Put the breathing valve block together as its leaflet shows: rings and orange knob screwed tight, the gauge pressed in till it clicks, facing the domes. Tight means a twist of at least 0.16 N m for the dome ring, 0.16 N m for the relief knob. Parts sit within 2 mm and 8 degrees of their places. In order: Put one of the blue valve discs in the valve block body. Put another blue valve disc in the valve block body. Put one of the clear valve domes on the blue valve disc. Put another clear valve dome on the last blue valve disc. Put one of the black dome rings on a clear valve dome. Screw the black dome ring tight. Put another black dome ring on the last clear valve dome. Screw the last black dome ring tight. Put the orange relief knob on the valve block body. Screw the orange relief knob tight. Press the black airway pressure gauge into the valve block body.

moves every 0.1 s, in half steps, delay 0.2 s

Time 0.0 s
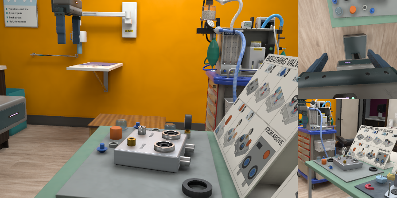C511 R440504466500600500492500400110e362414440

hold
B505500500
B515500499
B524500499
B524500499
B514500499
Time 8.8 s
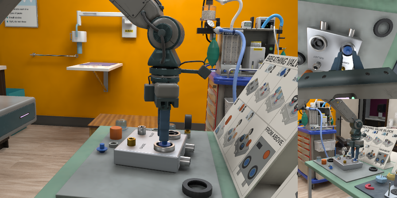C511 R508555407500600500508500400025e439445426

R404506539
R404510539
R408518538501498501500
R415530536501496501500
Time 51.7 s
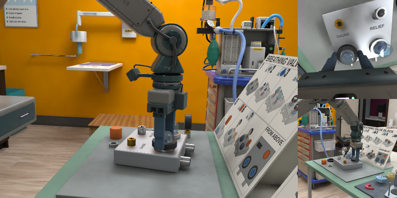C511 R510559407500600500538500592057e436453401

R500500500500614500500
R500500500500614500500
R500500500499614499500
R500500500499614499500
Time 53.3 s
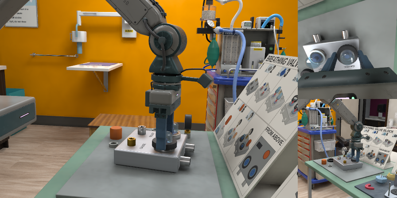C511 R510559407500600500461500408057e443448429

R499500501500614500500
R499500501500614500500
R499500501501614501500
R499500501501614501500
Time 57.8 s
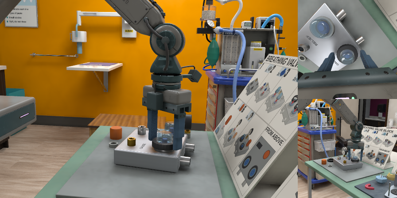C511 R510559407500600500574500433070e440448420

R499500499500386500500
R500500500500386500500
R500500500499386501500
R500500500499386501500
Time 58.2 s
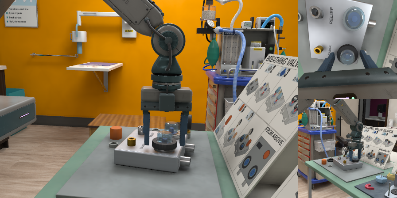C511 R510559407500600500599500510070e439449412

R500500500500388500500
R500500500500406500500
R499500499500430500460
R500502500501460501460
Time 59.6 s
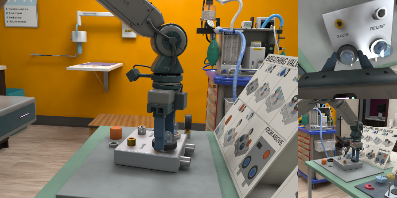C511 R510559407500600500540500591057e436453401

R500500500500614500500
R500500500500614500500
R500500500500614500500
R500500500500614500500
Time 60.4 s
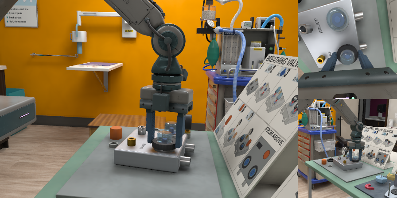C511 R510559407500600500588500452057e440449415

R500500500500614500500
R500500500500614500500
R500500500500614500500
R500500500500616500500
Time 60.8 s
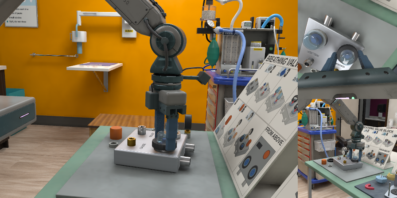C511 R510559407500600500523500403057e441448423

R500500500500616500500e510504545
R500500500500614500500
R499500501500614500500
R499500501500614500500
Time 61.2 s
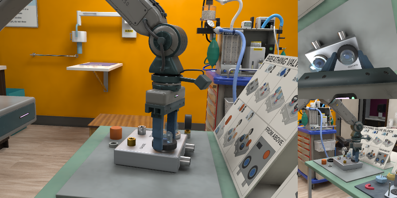C511 R510559407500600500443500418057e443449431

R499500501500614500500
R500500500500614500500
R500500500500614500500
R500500500500614500500
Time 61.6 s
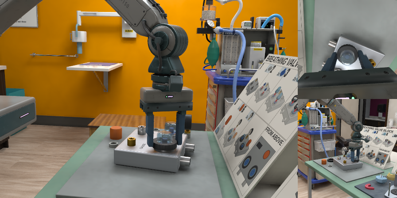C511 R510559406500600500401500487057e445451439

R500500500500614500500
R500500500500614500500
R500500500500614500500
R500500500500614500500
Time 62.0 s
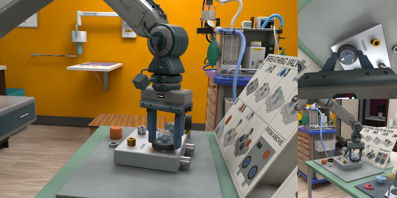C511 R510559406500600500424500565057e447454447

R500500500501614501500
R500500500501616501500
R500500500500612500500e511528535
R500500500500594500500
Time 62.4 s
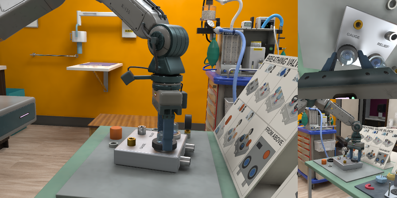C511 R510559406500600500497500600057e449458454

R500500500500570500513
R500500500500542500500
R500502500500518500500
hold
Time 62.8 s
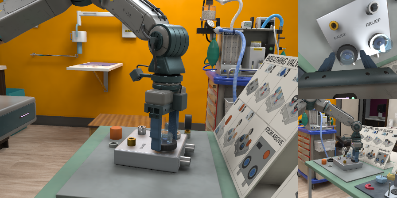C511 R510559406500600500556500583070e451462459

hold
hold
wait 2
R499498499500454500500
R499498499500408500500
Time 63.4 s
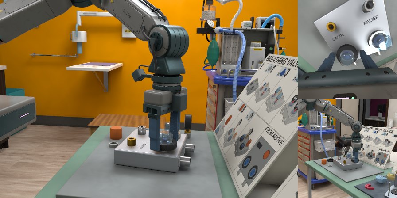C511 R510560406500600500559500581070e451463460

R499500499500386500500
R500500500500386500500
R501500501500386500500
R500498500500386500500
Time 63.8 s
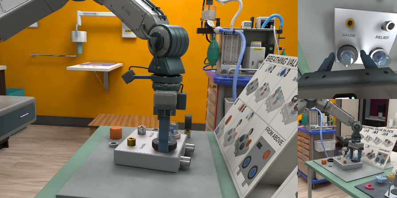C511 R510560406500600500499500600070e450459456

R500498500500386500500
R500500500500386500500
R500500500500384500500
R500500500500386500500
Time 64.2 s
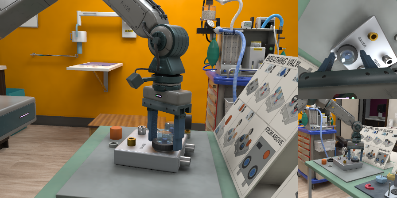C511 R510559406500600500426500567070e448455449

R500498500500386500500e490488469
R500500500500386500500
R500500500500386500500
R499498499501386501500
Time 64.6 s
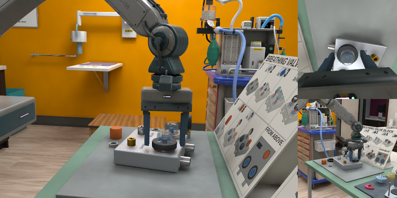C511 R510560407500600499401500489070e446451441

R499500499501386501500
R500500500500386500500
R500500500500386500500
R499498501500386500500
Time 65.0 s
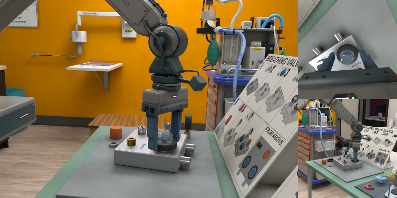C511 R510560407500600500441500419070e444449434

R500500500500386500500
R500500500500386500500
R500500500500386500500
R500500500500386500500
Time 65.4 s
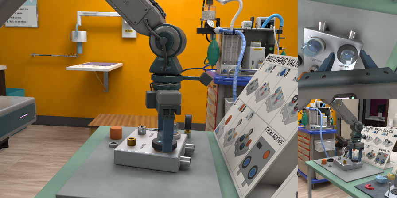C511 R510559407500600500521500402070e442448426

R500500500500386500500
R500500500500386500500
R500500500500386500500
R499500499500386500500
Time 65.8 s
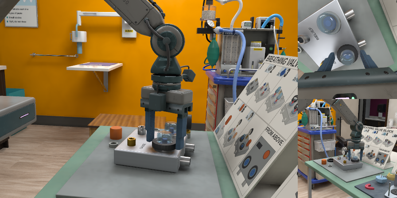C511 R510559407500600500587500450070e440449418

R499500499500386500500
R500500500500386500500
R500502500500386500500
R500502500500388500500
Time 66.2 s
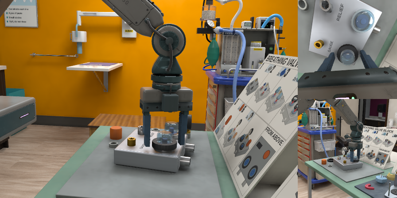C511 R510559407500600500595500531070e438450410

R500500500500406500500
R500500500500430500460
R500500500500460500460
R500500500500482500460
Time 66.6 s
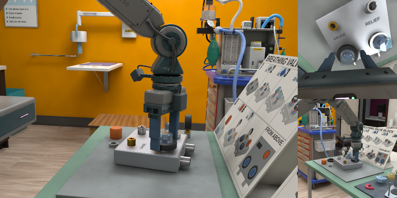C511 R510560407500600500550500587070e437453403

R500500500500496500490
R500500500500500500490
R500500500500500500490
hold
hold
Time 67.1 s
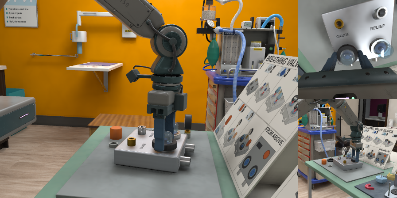C511 R510560407500600500538500593056e436453401

hold
R500500500500546500507
R500500500500592500500
R500500500500612500500
R500500500500612500500
R500500500500612500500
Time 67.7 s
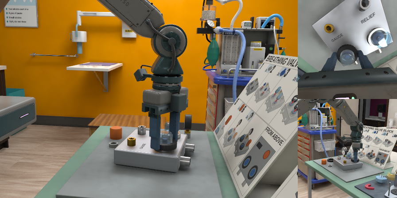C511 R510560407500600500573500569057e437452404

R500498500500612500500
R500498500500612500500e509488544
R500498500499612499500
R500498500499612499500
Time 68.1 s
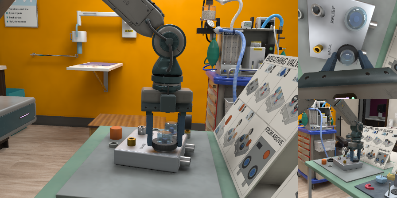C511 R510560407500600500600500494057e439450411

R500498500500612500500
R500498500500612500500
R500498500500612500500
R500498500500612500500
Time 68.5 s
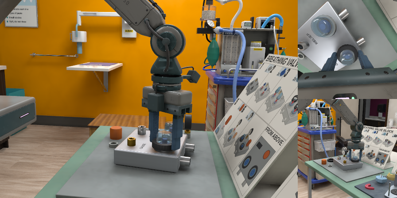C511 R510560407500600500564500423057e441449420

R500498500500612500500
R500498500500612500500
R500498500500612500500
R500498500500612500500
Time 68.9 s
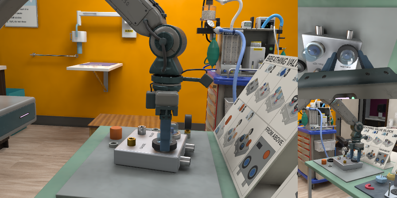C511 R510560407500600500487500401057e442449427

R500498500500612500500
R500498500500612500500
R500498500500612500500
R500498500500612500500
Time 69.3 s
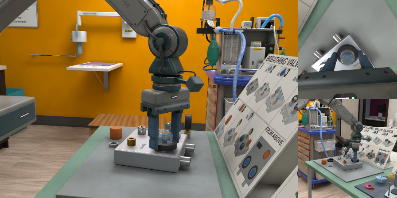C511 R510560407500600500419500442057e444450434

R500498500500612500500
R500498500500612500500
R500498500500612500500
R500498500500612500500e510520542
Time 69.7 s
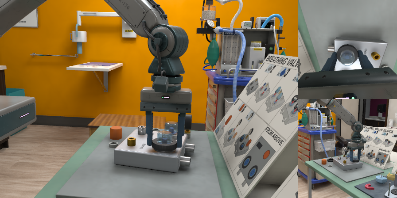C511 R510560406500600500402500520057e446452442

R500498500500612500500
R500498500500612500500
R500498500500612500500
R500500500501612501500
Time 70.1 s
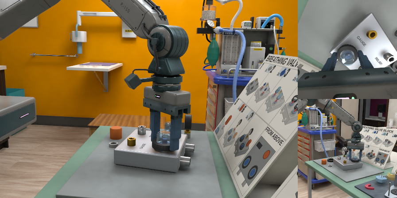C511 R510560406500600500447500585057e448456450

R500500500501610501500
R497500500499594501507
R499500501500572500500
R497500503501542501500
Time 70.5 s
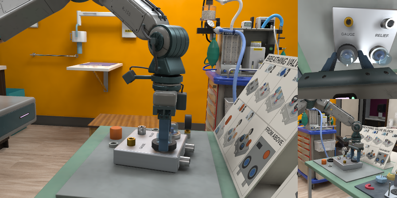C511 R511560406500600500522500597058e450460456

R496500502501516501500
R499500501500504500507
R499500501
hold
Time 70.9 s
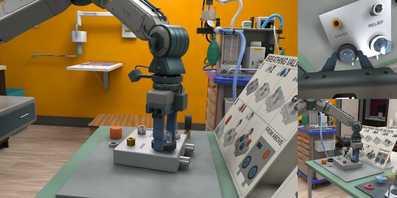C511 R510560406500600500546500589057e451462459

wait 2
R499500501501512501500
R499500501501522501500
R499500501500522500500
R499500501500516500513
R499502501500510500500
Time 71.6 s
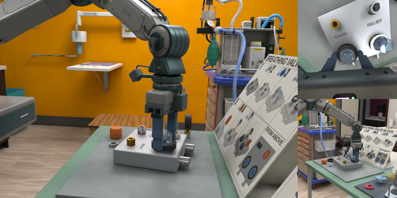C511 R510560406500600500552500586057e451462459

R499502501500508500500
hold
hold
hold
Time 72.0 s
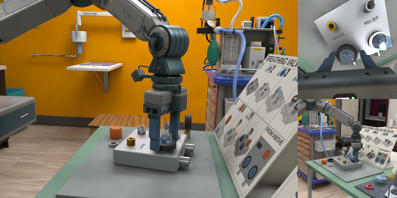C511 R510560406500600500558500581070e451463460

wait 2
R500494500500482500500
R500486500500462500500
R501474499500438500500
R500466500500418500500
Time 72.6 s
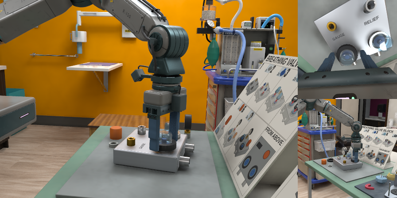C511 R510559406500600500555500583070e451462460

R497456506500404500500e478462482
R496452516500396500500e473456488
R491462533500394500500e469456493
R485478549500396500500e466458499
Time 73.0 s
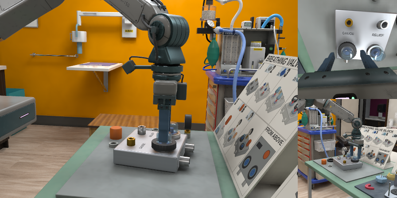C511 R510553407500600500503500600070e447456456

R483492560500396500500e468464503
R484496562500396500500
R484498562500396500500
R483500560501396501506
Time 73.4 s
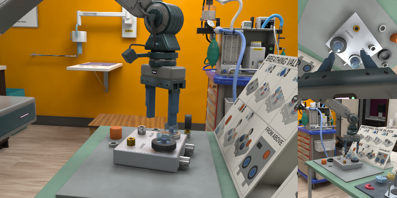C511 R508547416500600500433501574070e440447456

R483500560501394501500
R485500560500394500500
R484500562500396500500
R484500562500396500500
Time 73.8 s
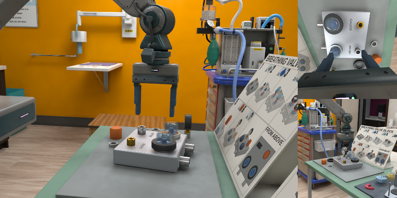C511 R504547429500600500400500506076e435441455

R483500560500396500500
R483498560500396500500
R483502560500396500500
R485506560500396500500
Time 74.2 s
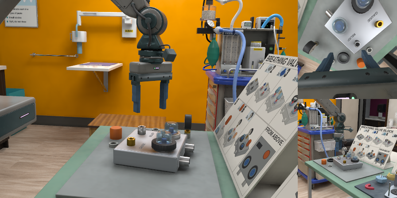C511 R501547442501600500424500435076e430437454

R485522552499396501500
R487538540499396501500
R494550524500400500500
R499556510501408501500
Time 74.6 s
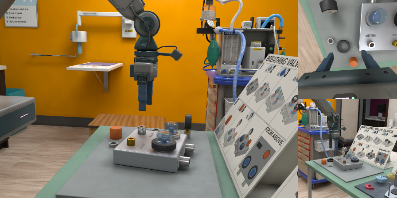C511 R498549454500600500490500400076e429435452

R499550501501428501500
R500542500500450500500
R500528500500474500500
R500516500500490500500
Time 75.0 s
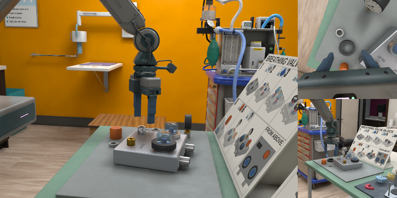C511 R497560458500600500553500415076e435440448

R500506500
hold
hold
hold
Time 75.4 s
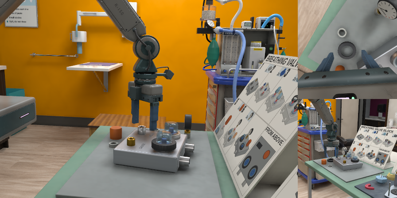C511 R497564458500600500563500423076e437442448

R500514500
R500526500
R499532501
R499528501
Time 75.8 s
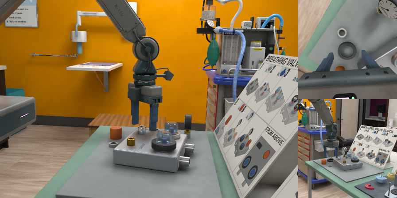C511 R497566458500600500563500422076e437442448

R500518500
hold
R500500500
R499500501500500500460
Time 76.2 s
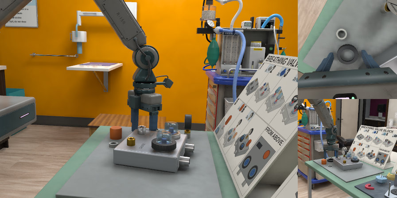C511 R497571458500600500563500422076e440445448

R500500500500500500460
R500500500500500500460
R500500500500500500490
R500500500500500500490
